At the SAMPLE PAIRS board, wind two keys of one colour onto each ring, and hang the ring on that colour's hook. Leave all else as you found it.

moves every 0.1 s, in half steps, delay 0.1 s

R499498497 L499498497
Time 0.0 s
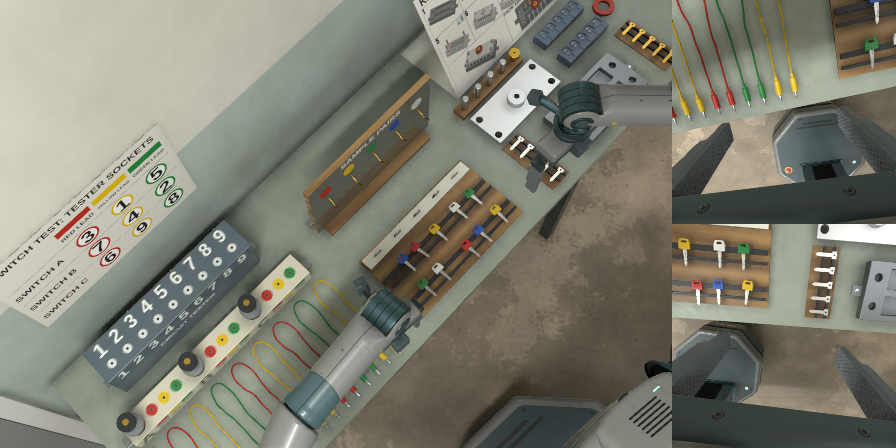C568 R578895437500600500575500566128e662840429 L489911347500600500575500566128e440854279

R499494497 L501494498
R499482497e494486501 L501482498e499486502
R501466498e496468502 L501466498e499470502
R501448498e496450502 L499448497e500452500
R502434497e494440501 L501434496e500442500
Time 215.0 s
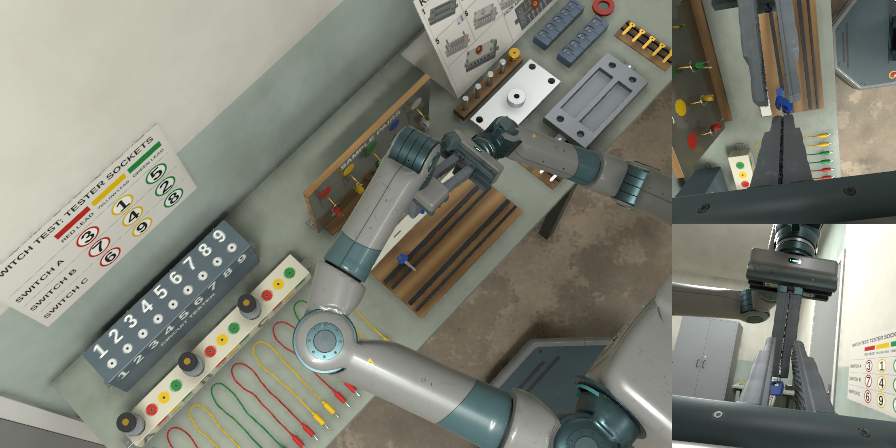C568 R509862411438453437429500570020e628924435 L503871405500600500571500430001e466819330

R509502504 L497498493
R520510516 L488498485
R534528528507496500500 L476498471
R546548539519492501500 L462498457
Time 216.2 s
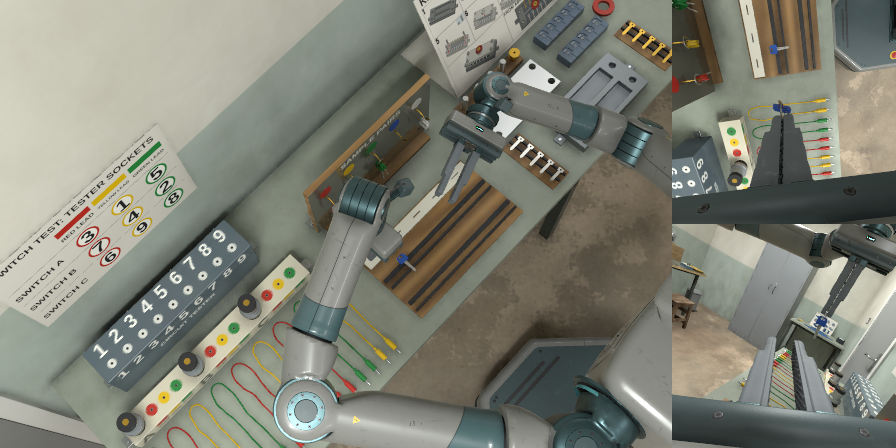C568 R520888416462506408414463534020e625905455 L479871381500600500571500430001e458823301

R502576489577468501500 L449500443
R500576490575470503500 L462498457
R496576488574470502500 L478498473
R493574486574470502500 L488498485
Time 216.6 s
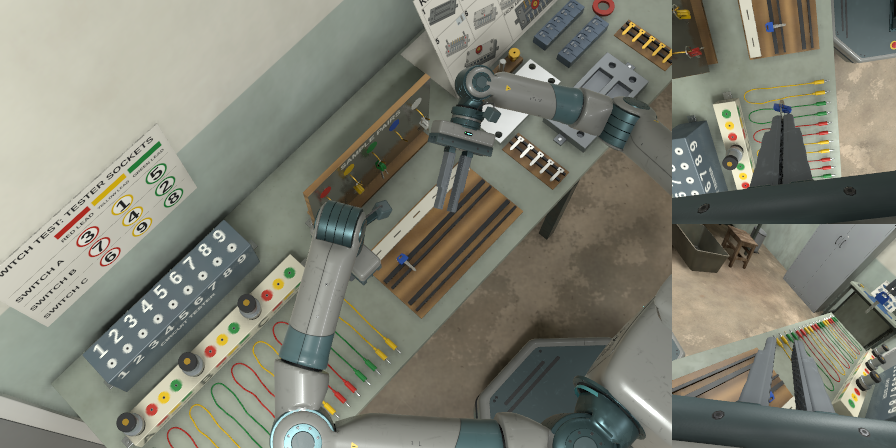C568 R520901414477544413411454500020e616894460 L471871373500600500571500430001e457824292

R486574481574468502500
R480574479575468503500 L501498498
R472574474575468503500
R465574469575470503500
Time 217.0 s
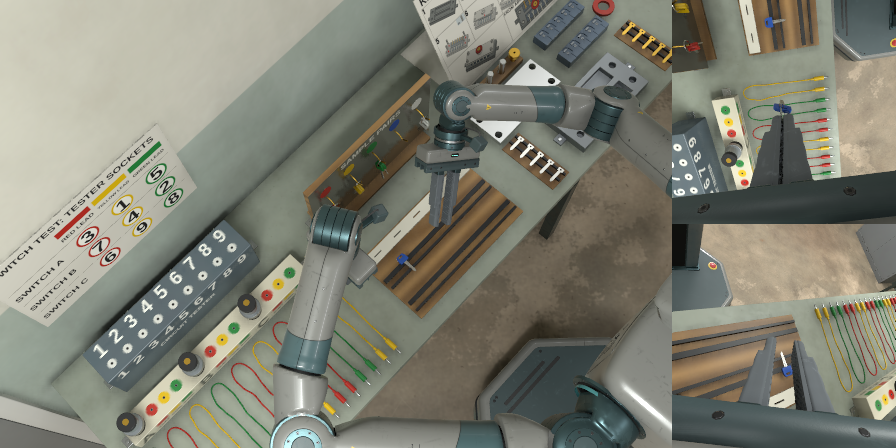C568 R517912412490572432414459470020e608887461 L471871372500600500571500430001e457824291

R460574463575470503500
R453572459575470503500
R450568459571470502500
R452560460565472503500
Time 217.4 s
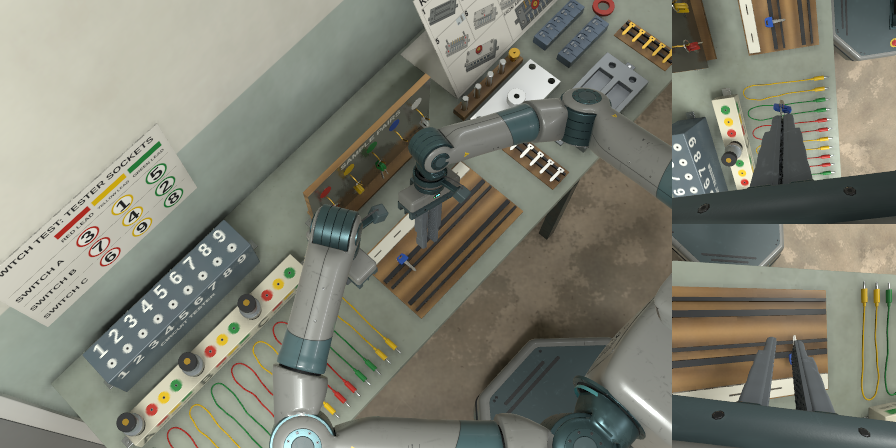C568 R510924406498594467422478442020e592879456 L471871372500600500571500430001e457824291

R461548469554478503500
R471536475541484504500
R483522486528490502500
hold
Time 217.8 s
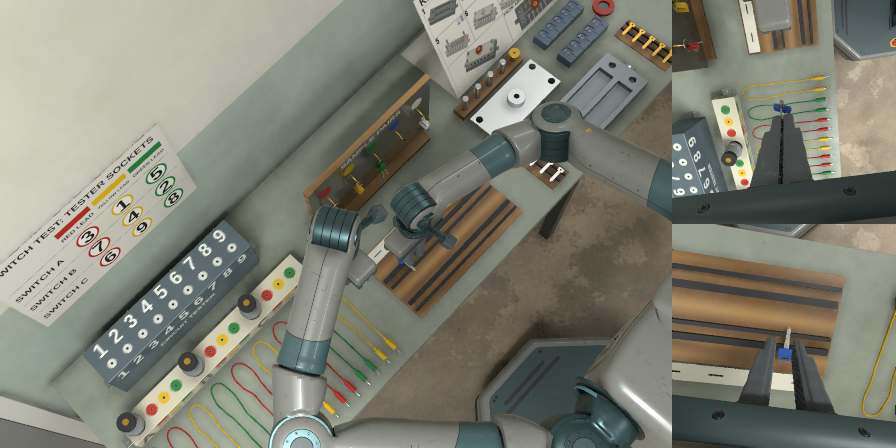C568 R503933401500600496430497429020e577875446 L471871372500600500571500430001e457824291

hold
hold
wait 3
L504496501
R504498501
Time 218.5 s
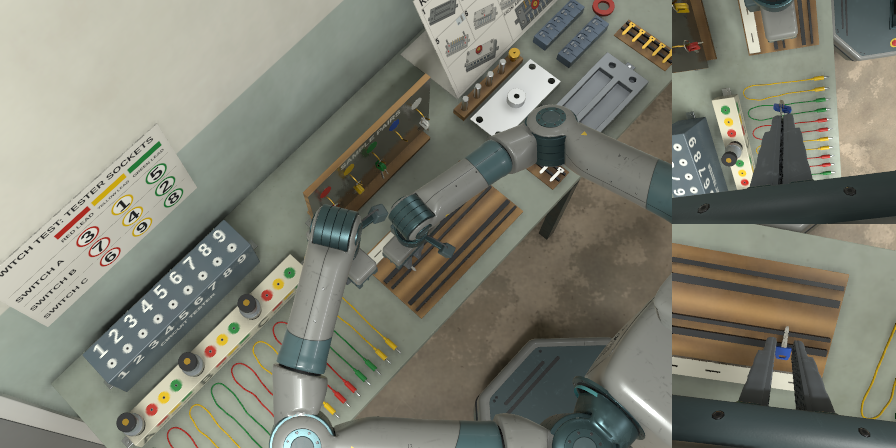C568 R502934400500600500431500427020e575874444 L471871372500600500571500430001e457824291

hold
hold
hold
hold
R501514498500502500500
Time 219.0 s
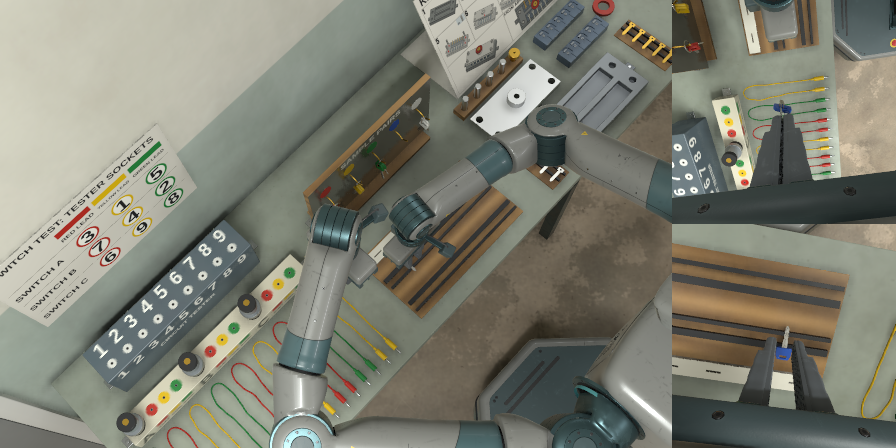C568 R502934400500600500431500427020e575874444 L471871373500600500571500430001e457824291

R499530497500504500500
R499548494500506500500
R499554494
R501550498
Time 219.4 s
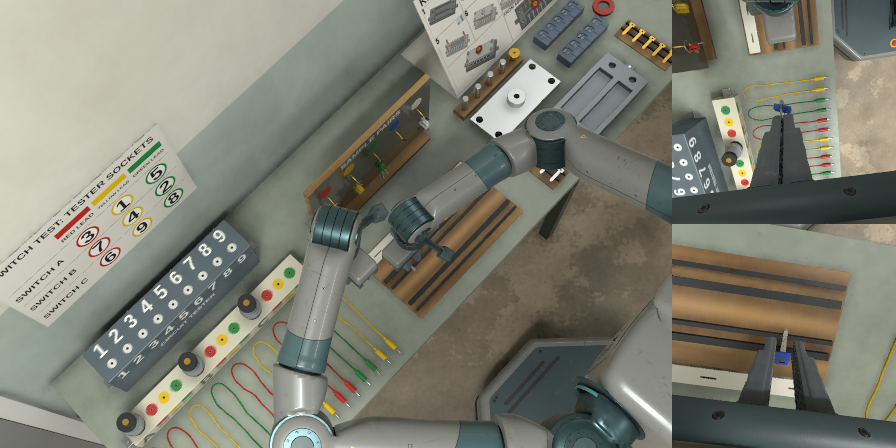C568 R502939400500600500430500429020e575876443 L471871373500600500571500430001e457824291

R503538499
R503522499
hold
hold
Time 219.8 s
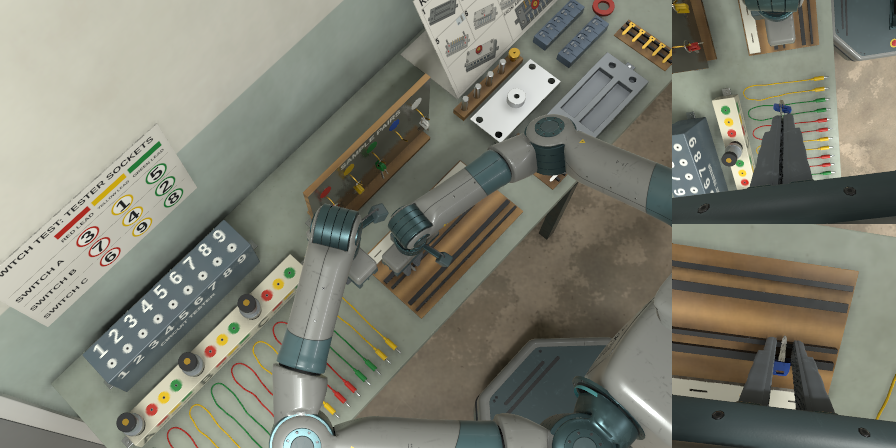C568 R502945399500600500429500429020e575880442 L471871373500600500571500430001e457824291

R502502501
hold
hold
R502502501502502501480
hold
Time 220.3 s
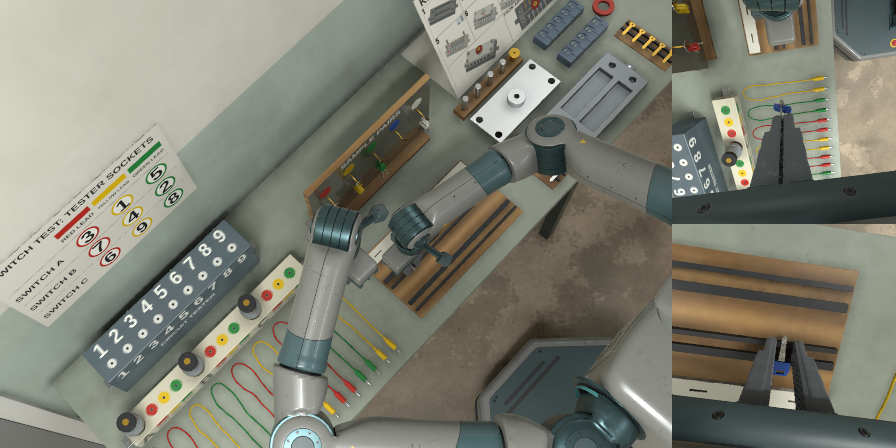C568 R502945399500600500429500429006e575880442 L471871372500600500571500430001e457824291

hold
R503502499500500500500
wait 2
R503482499
R504456501497500501500 L504498501
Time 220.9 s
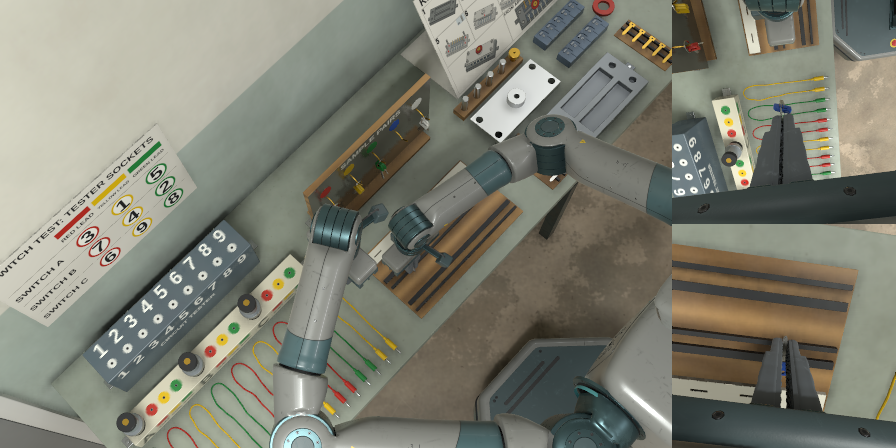C568 R502945399500600500429500430006e575880442 L471871373500600500571500430001e457824291

R508418506492506502500e504474519 L512498508
R518390512481512499500e516470533 L524498519
R533378522464526500500 L538498536
R547378534445538499500 L551498549
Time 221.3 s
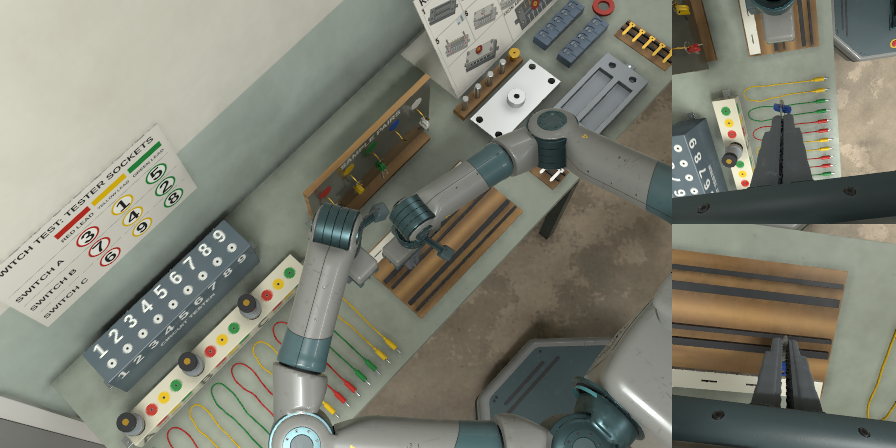C568 R502935400499600497427497432006e576877445 L472871373500600500571500430001e457824293

R554388542433546498500 L562498562
R556396545426550498500 L570498572
R555402544426550498500 L576498576e514490589
R552404545425550497500 L578498577e519486593
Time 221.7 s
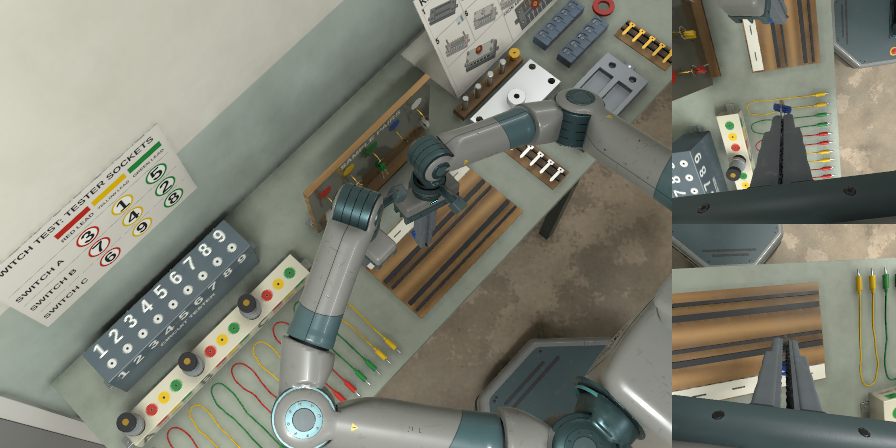C568 R510916406495594465414478454006e591877456 L481871383500600500571500430001e458823303

R547402541425550497500 L579496576
R541396540423552499500 L578498575
R532390534425554500500 L569498569
R523384530426554498500 L562498562
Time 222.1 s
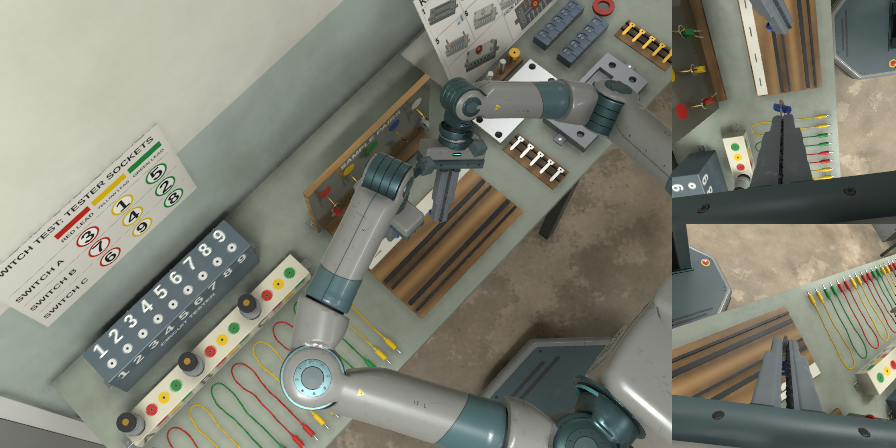C568 R517901413480572434406467493006e609884463 L493871395500600500571500430001e462820318

R511376522426554498500 L548498547
R499368512425554497500 L536498532
R484358499425554497500e553548486 L520498516
R469354489426554498500e536546479
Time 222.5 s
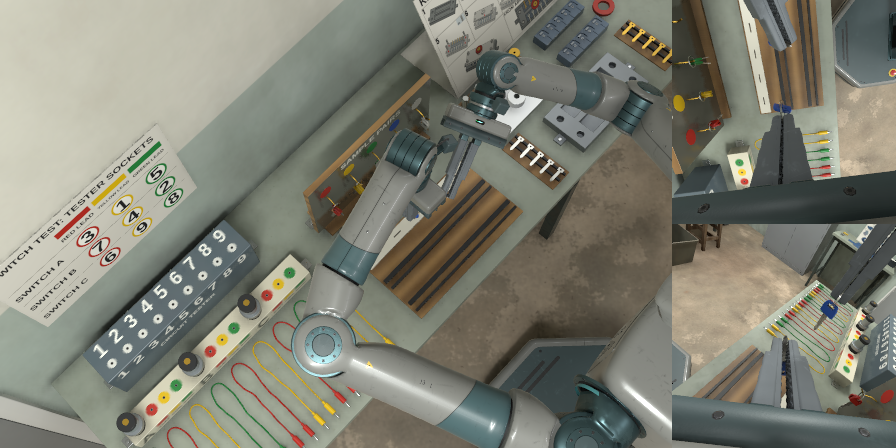C568 R520881417457542420410473534006e625891465 L502871404500600499571500430001e466820329

R456366475431550499500e516546472
R449388465438542502500
R452430460453528505500
R458466462470514509500
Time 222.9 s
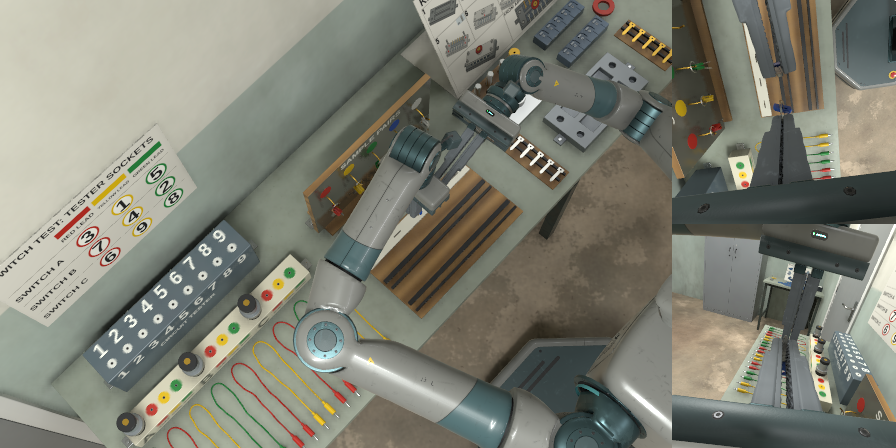C568 R514860415435512425424494565006e629897462 L503871405500600500571500430001e466819330

R473492472
R485498483
hold
hold
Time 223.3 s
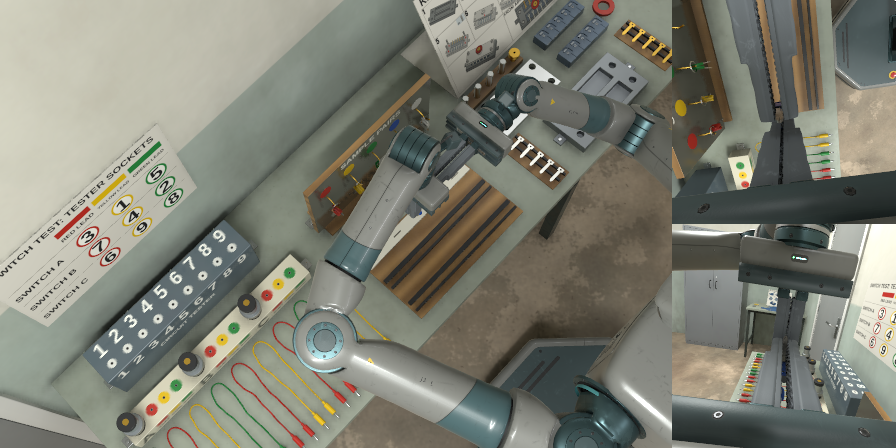C568 R509856410430500428428500570006e626902457 L503871405500600500571500430001e466819330

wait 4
R499500497 L499498497
hold
hold
hold
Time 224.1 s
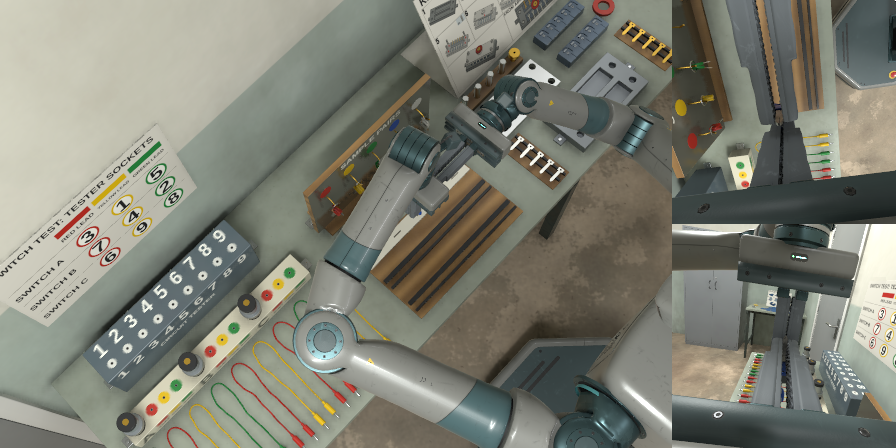C568 R508856410430500428428500570006e626902457 L503871405500600500571500430001e466819330

R492500490
R485502483
R484504482
R487508484500502500500
R494512491
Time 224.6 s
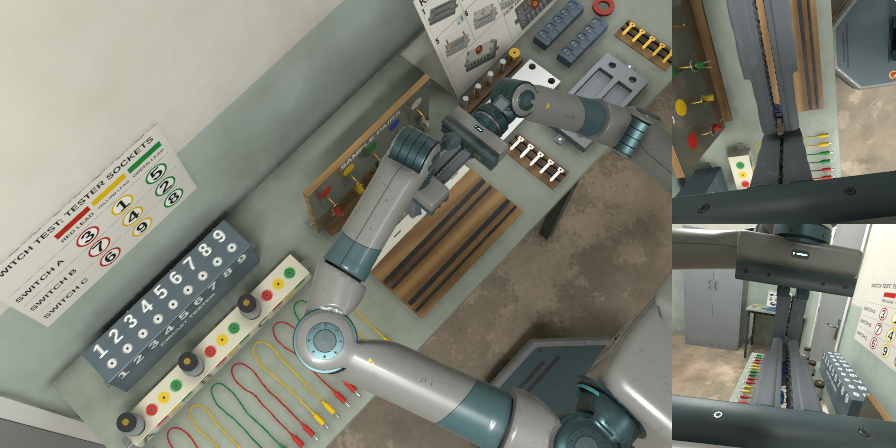C568 R506856408430500428428499570006e624903456 L503871405500600500571500430001e466819330

R499514494
R502516497
R501514498
R501514498 L501498498
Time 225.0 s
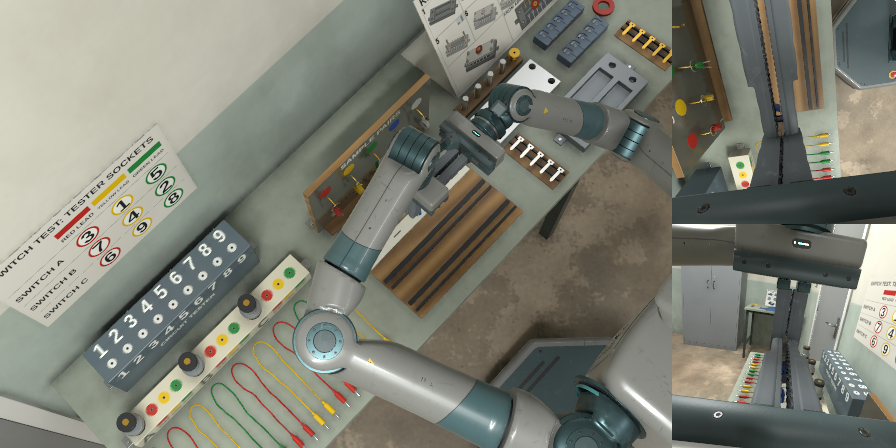C568 R505858407430500429429500570006e624904455 L503871405500600500571500430001e466820330

R501508498
R502504497
hold
hold
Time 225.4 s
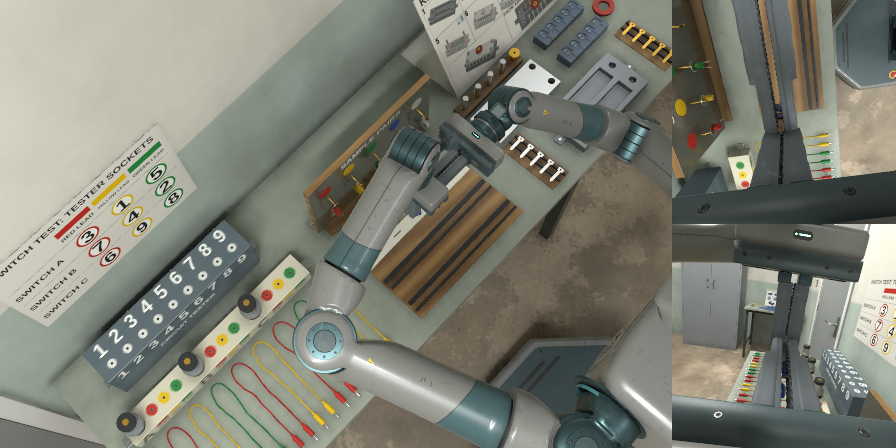C568 R505860407430500429429500570006e625905455 L503871405500600500571500430001e466820330

hold
R503500499
R504498501 L501496498501500498500
L501498498507500493500
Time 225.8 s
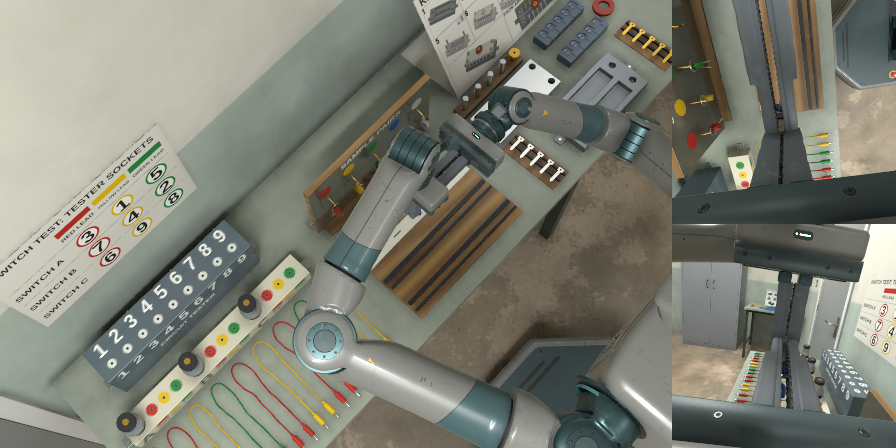C568 R505860407430500429429500570006e625905455 L503871405500600500571500430001e466820330

L501500498515500486500
R503498499 L501502498527500475500
L501504498539500464500
R501496498 L504506498548500455500
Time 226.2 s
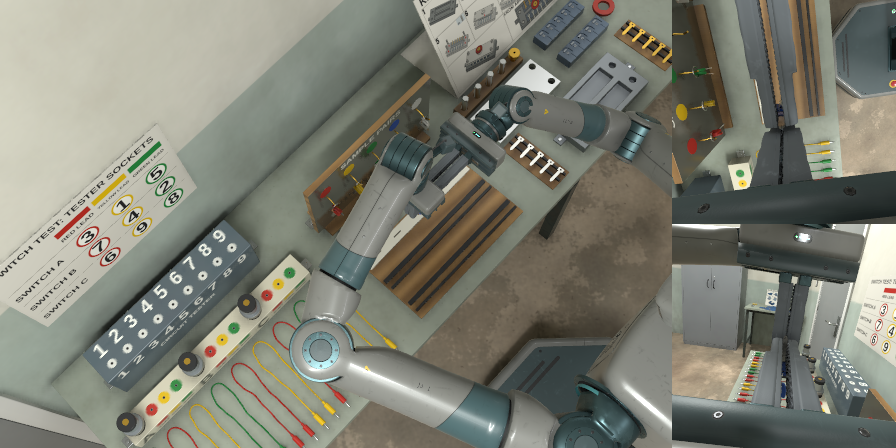C568 R506860408430500429429500570006e625905455 L503871405506600506571500430001e464823326

L504508498554500449500e464598372
L504508501556500446500
R502496497 L505506503557500445500
L507506504558500443500
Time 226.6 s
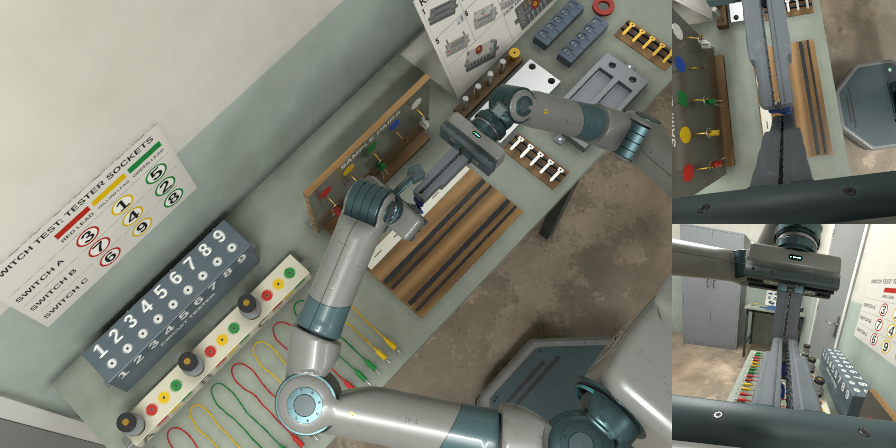C568 R506860408430500429429500570006e625905455 L503873405532589533571500430001e457837306

L508504506558500443500
L508504506557500445500
L510502507557500445500
L510502507557498445500
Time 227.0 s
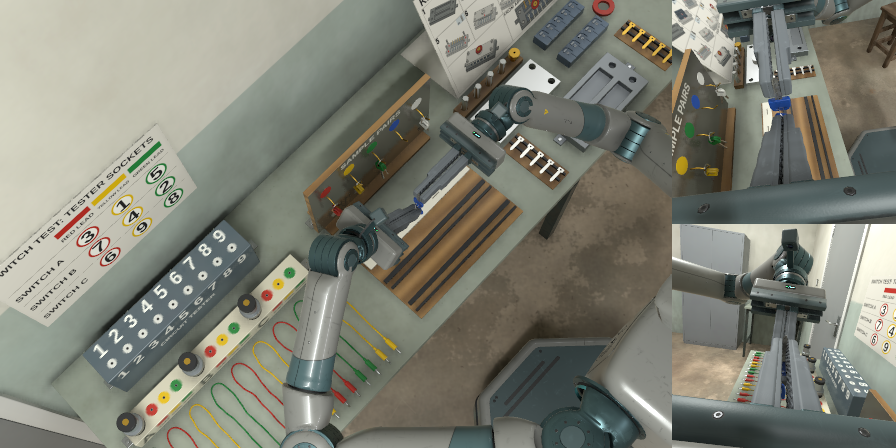C568 R506860407430500429429500570006e625905455 L504874406557560556571500429001e458858287

L512502508558498443500e552644456
L509500508558498443500
L509498508558500443500
L510496510558500443500
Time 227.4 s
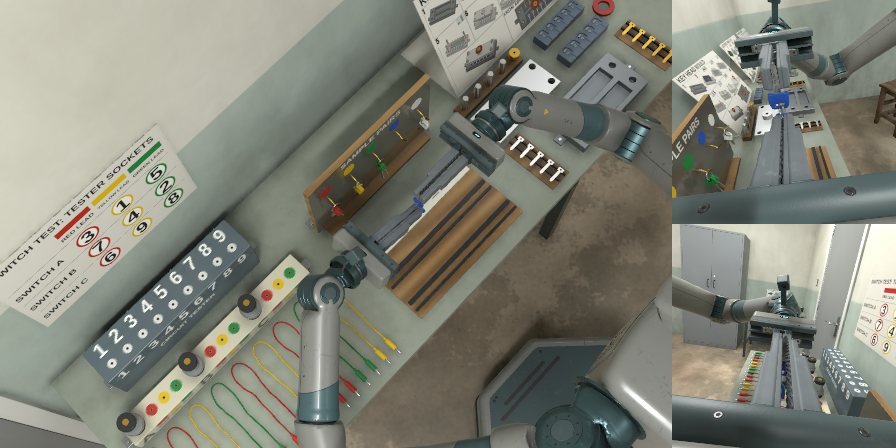C568 R506860407430500429429500570006e625905455 L506874407570514570571500429001e468886277

L512496508557500445500e623686547
L512496508555498448500e644684566
L508496506550498452500e653668580
L508496503540500462500e639630580
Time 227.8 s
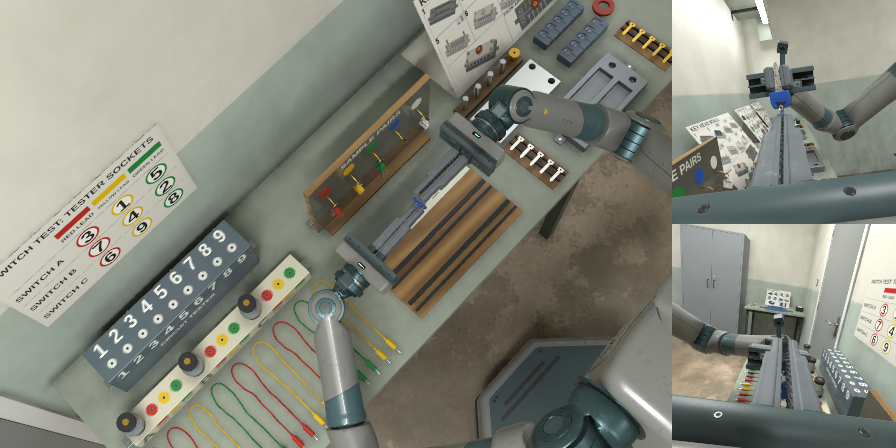C568 R505860407430500429429500570006e625905455 L506874409569476569571500429001e482908282

R503498499 L508496503529500471500e613592572
L507496500518500484500
hold
hold
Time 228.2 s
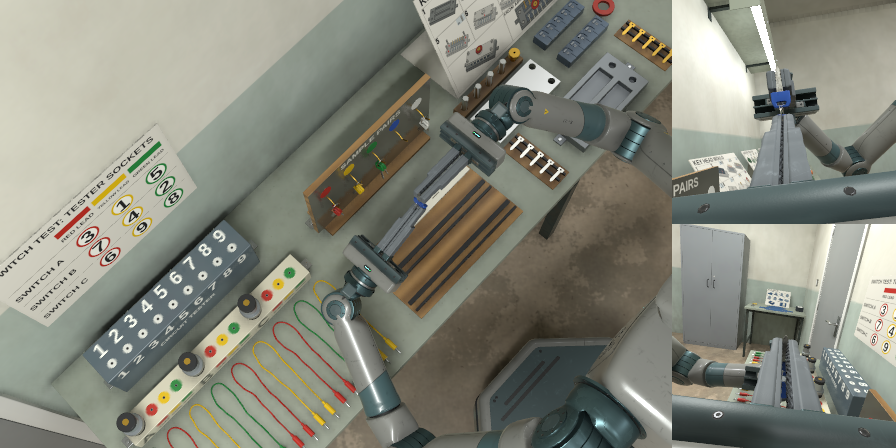C568 R506860408430500429429500570006e625905455 L507874409561452563571500430001e502926293

hold
L503498499
hold
hold
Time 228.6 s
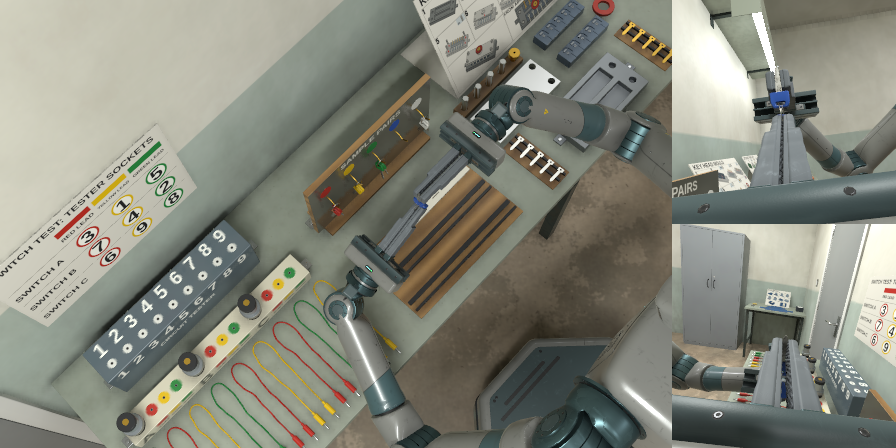C568 R506860408430500429429500570006e625905455 L507874409561450562571500430001e504927294

hold
R503498499 L504498501
hold
hold
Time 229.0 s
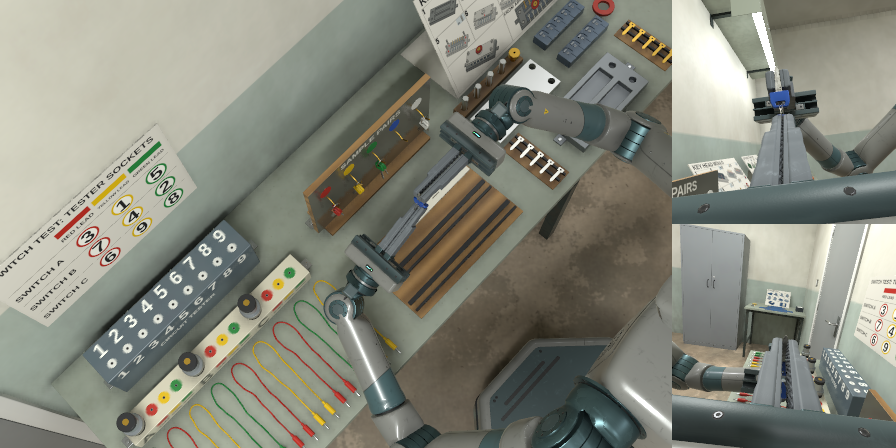C568 R506860408430500429429500570006e625905455 L507874409561450562571500430001e504927294

hold
hold
L501498498500500500515
hold
